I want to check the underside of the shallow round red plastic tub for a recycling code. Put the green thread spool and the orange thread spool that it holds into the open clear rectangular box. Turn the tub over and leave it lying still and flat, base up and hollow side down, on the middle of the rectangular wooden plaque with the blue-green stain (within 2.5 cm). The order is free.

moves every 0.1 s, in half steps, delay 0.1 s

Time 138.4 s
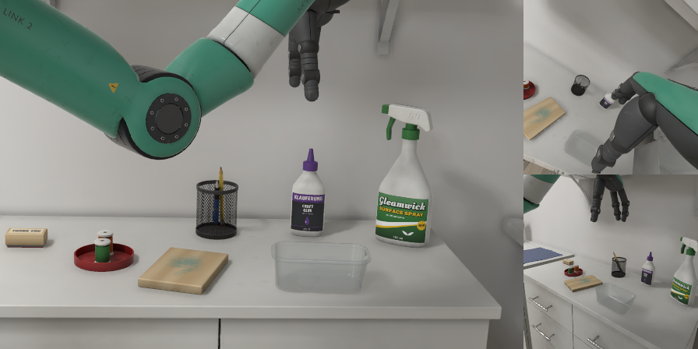C514 R519539558500600500493500600119t521486652i530630654m506630655

hold
Ri499500500m500498500
Ri497500500m500476498
Ri494500500m501446482
Ri493500499m502432454
Rm502450448
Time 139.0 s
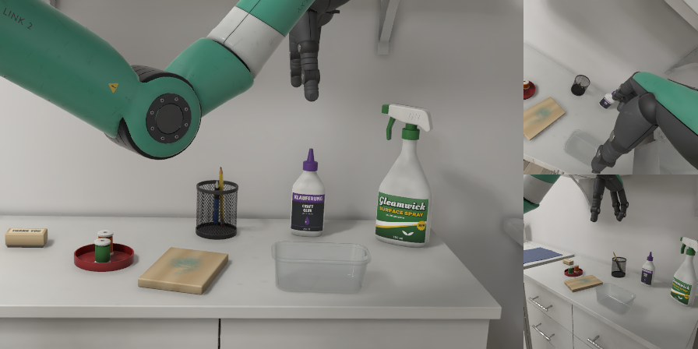C514 R519539558500600500493500600104t521486652i526629653m506591646

Rm502477461
hold
Rm501498492
Ri499499500m500500494
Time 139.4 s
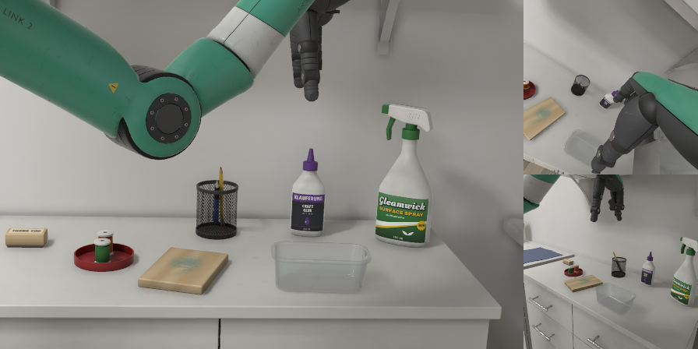C514 R519539558500600500493500600084t521486652i522625654m509554597

R496502502500502500500t500506501i499494500
R488508503500504500500t500511501i499489500
R471518505500510500500t500513501i500491499
R455528507502518498500t500513500
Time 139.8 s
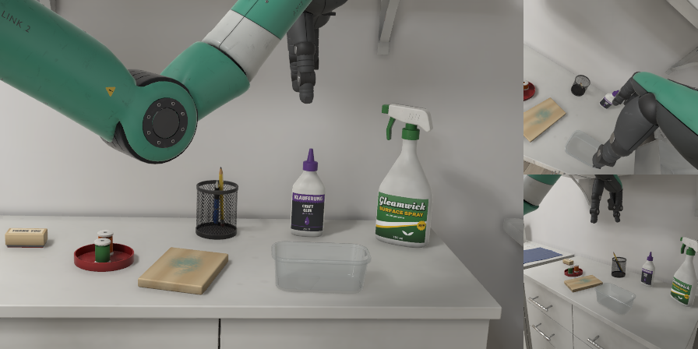C514 R517540559500600500495500600070t522494653i521615656m508555593

R441540510502524498500t500512500i500495499
R430548512502528498500t500513500i500490500
R424552512502530498500t500513500i500487500
R422552514502532498500t500512500i500488500
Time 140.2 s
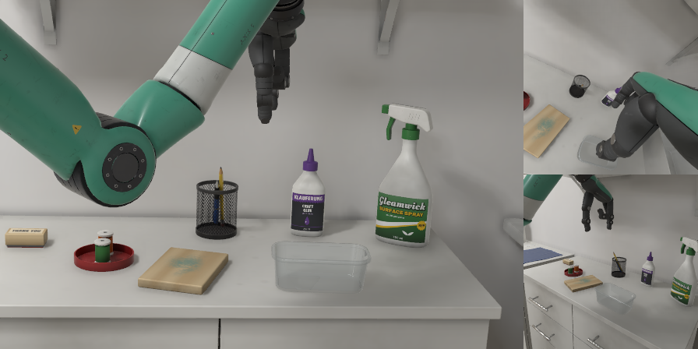C514 R503550561502600502515498599050t522509653i521605655m508555593

R422552514502532500500t500510500i501488500
R422552514502530500500t500509500i500495500
R424554514502530498500t500507500i500495500
R424554514502530498500t500502500i500497500
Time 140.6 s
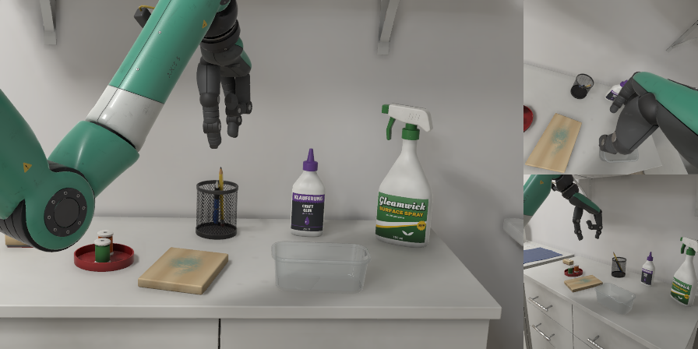C514 R485561564503600503539496592032t522522653i522593655m508554593

R424554512502530498500t500502500
R424554512502530498500t500503499i500495499
R422556514502532498500t501514498i502486498m500500497
R422556514502532498500t500503500i500497500m501500500
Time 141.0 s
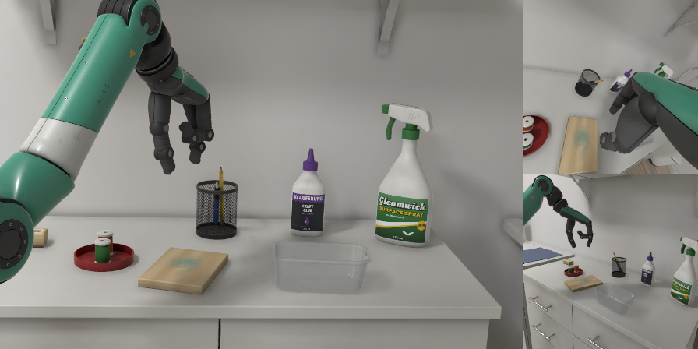C514 R468574567505600504560493580026t522526653i522589654m508554593

R422558514502532498500t500510499i501491499m500500498
R422560514502532498500t499493501i499508501m500500502
R424560514502532498500
R426562514502532500500
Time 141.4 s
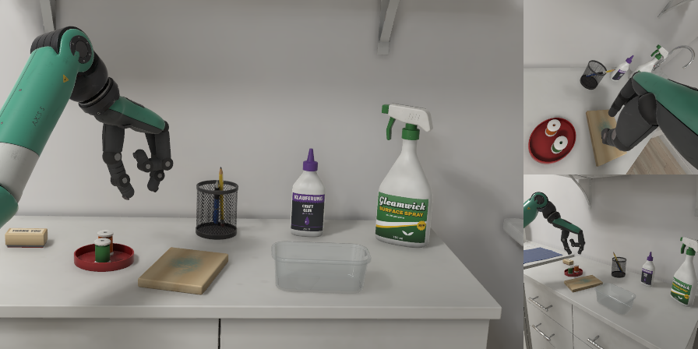C514 R451587570508600505578491562019t521531653i523585654m509554592

R436558511502528500500
R449552508502524498500
R463540506502518500500
R477528504500510500500
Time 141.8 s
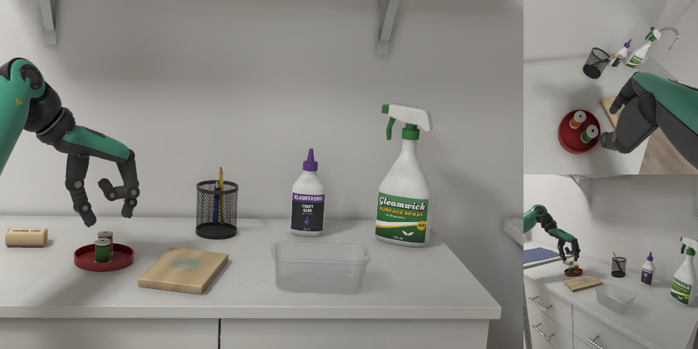C514 R438599572510599505589489544027t521526653i522590655m509554593

R490514503500506500500
hold
hold
R500502500t501501500
R500512504t501503500i500499500
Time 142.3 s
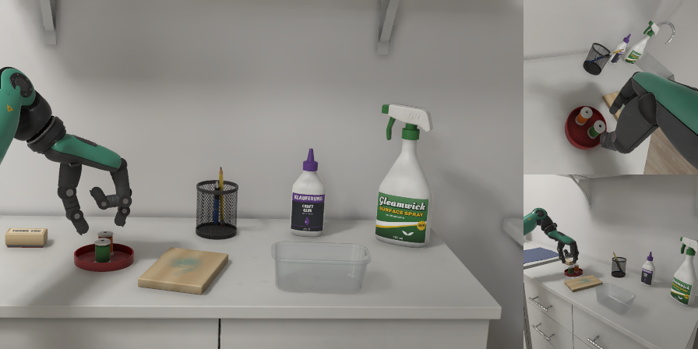C514 R436602572510599504591489541027t521525653i522590655m509554593

R497522508t500506499i500495499m500500498
R497530508t500504500i500496500m500500501
R497534506t500505500i501494500m500500501
R498528504t500509501i501491501m500500501
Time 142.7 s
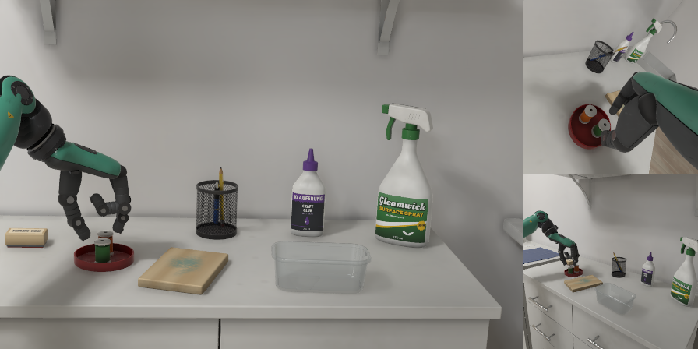C514 R435606574510599504591489541021t521530653i522587654m509554592

R500520500t500510500i501490500
Rt500502500i500497500m500500499
Rt500504498i500495498m500500496
R500502500t501507497i501493497
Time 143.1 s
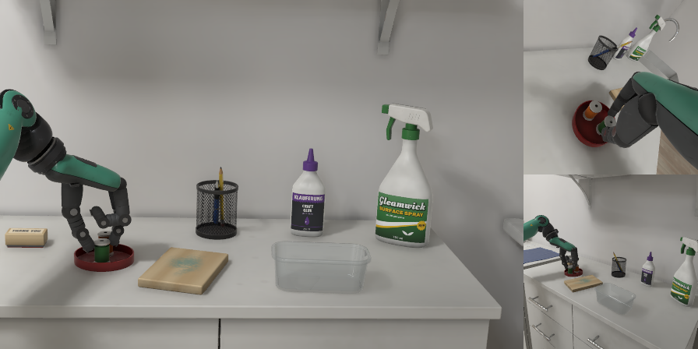C514 R435611574510599504591489541012t522536654i523581655m509554593

Ri501493498m500500496
Rt501509498i501492498m500500496
R500494500m500500496
R502484498m500500496
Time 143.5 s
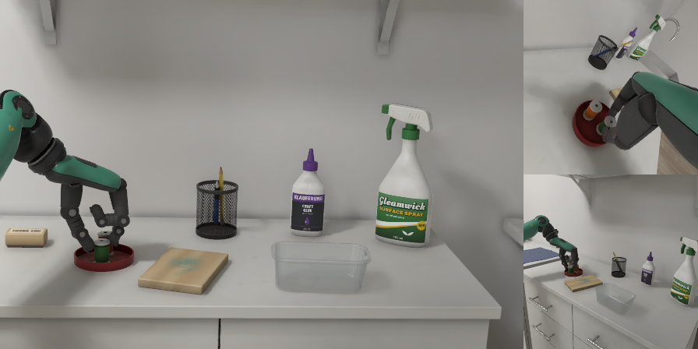C514 R435611574510599504591489541011t522536652i523580654m509555588

R510472497m500500496
R523460496
R541454494500504500500t500508499m500500496
R557454490
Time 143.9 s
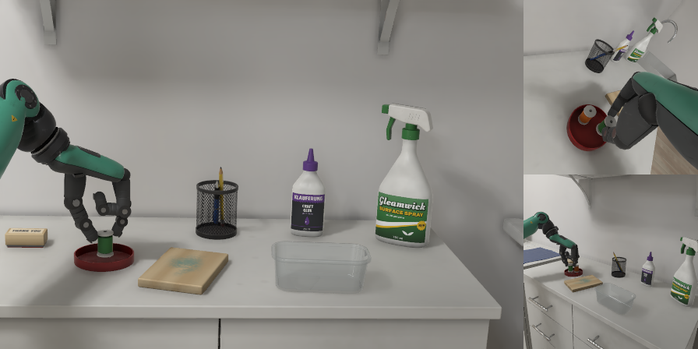C514 R438605574510599504591489541011t522536652i523580654m509555583

R572460490500504500500
R580468487500506500500t501508498m500501498
R586476485498508500500
R588480485500508500500
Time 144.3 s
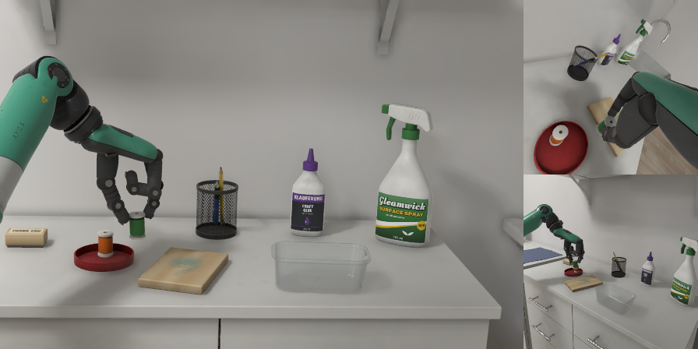C514 R453597571510599504592490537011t521536653i523580654m509555580

R588484485500506498500
R586486483500506498500
R586488485500506498500
R586490485500506498500
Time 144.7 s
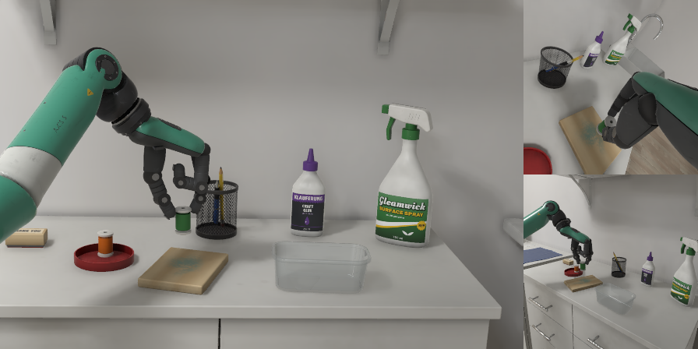C514 R473593568509599503594490532011t521536653i523580654m509556579

R586492485500506500500
R588494483500506500500
R590496486500506498500
R590496484500506498500
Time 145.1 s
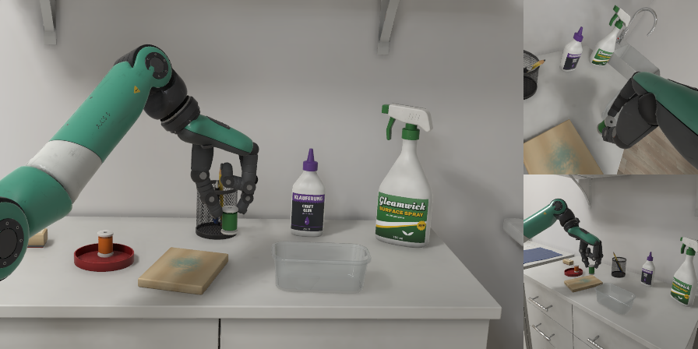C514 R493591564509600503596490528011t521536653i523580654m509556579

R590496484500508498500
R590498486500508498500
R588502485500506498500
R584502485502506498500
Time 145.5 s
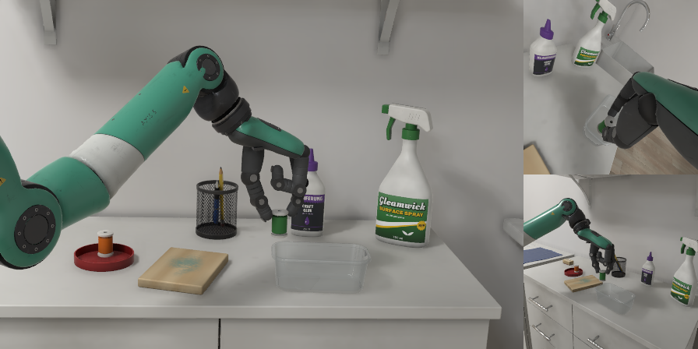C514 R513591561510600502597490523011t521536653i523580654m509556579

R574504488
R561506491500504498500
R541506492
R523504494500502498500
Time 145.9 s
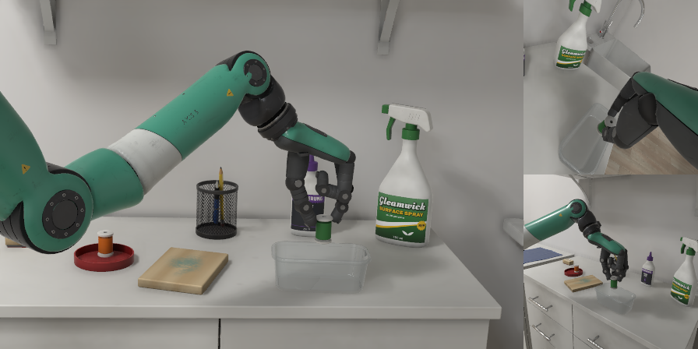C514 R530592558510600502598490519011t521536653i523580654m509556579

R510502499
hold
hold
hold
